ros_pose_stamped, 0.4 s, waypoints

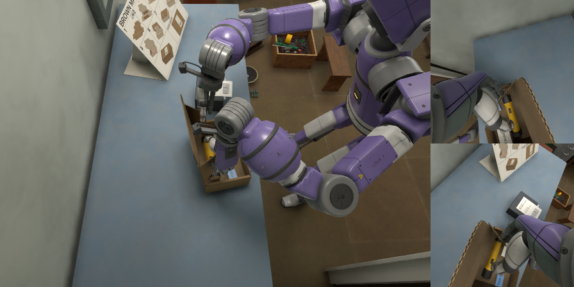R 582 8 207, 19 58 -79, -10 -79 -60, 57, tips 15 11 124, 21 83 125, 4 82 125, -12 82 122. L 578 142 206, 22 -56 -80, 16 -79 60, 59, tips 15 -9 124, 21 -83 125, 4 -84 125, -12 -85 122. Base. Camera 660 484 948, -12 -44 -89, -98 19 4
right_pose: {position: {x: 0.5824, y: 0.0077, z: 0.2071}, orientation: {x: -0.944, y: 0.076, z: -0.073, w: 0.313}}
right_gripper: {position: 0.0565}
right_thumb: {thumb_x: 0.0151, thumb_y: 0.0114, thumb_z: 0.1243}
right_index: {index_x: 0.0213, index_y: 0.0835, index_z: 0.1254}
right_middle: {middle_x: 0.0038, middle_y: 0.0824, middle_z: 0.1254}
right_ring: {ring_x: -0.0124, ring_y: 0.0823, ring_z: 0.1218}
left_pose: {position: {x: 0.5778, y: 0.1417, z: 0.2064}, orientation: {x: 0.941, y: 0.110, z: 0.083, w: 0.308}}
left_gripper: {position: 0.0594}
left_thumb: {thumb_x: 0.0150, thumb_y: -0.0093, thumb_z: 0.1244}
left_index: {index_x: 0.0211, index_y: -0.0834, index_z: 0.1253}
left_middle: {middle_x: 0.0042, middle_y: -0.0839, middle_z: 0.1252}
left_ring: {ring_x: -0.0125, ring_y: -0.0850, ring_z: 0.1217}
base: {forward: 0.0000, left: 0.0000, turn_left: 0.000}

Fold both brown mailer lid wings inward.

right_pose: {position: {x: 0.5767, y: -0.0143, z: 0.2769}, orientation: {x: -0.948, y: -0.042, z: -0.109, w: 0.297}}
right_gripper: {position: 0.0426}
right_thumb: {thumb_x: 0.0151, thumb_y: 0.0223, thumb_z: 0.1233}
right_index: {index_x: 0.0213, index_y: 0.0770, index_z: 0.1253}
right_middle: {middle_x: 0.0038, middle_y: 0.0756, middle_z: 0.1251}
right_ring: {ring_x: -0.0124, ring_y: 0.0739, ring_z: 0.1214}
left_pose: {position: {x: 0.5430, y: 0.1801, z: 0.2443}, orientation: {x: 0.955, y: -0.028, z: 0.070, w: 0.286}}
left_gripper: {position: 0.0591}
left_thumb: {thumb_x: 0.0150, thumb_y: -0.0091, thumb_z: 0.1244}
left_index: {index_x: 0.0206, index_y: -0.0827, index_z: 0.1253}
left_middle: {middle_x: 0.0042, middle_y: -0.0840, middle_z: 0.1251}
left_ring: {ring_x: -0.0129, ring_y: -0.0850, ring_z: 0.1210}
base: {forward: -0.0001, left: 0.0001, turn_left: 0.000}
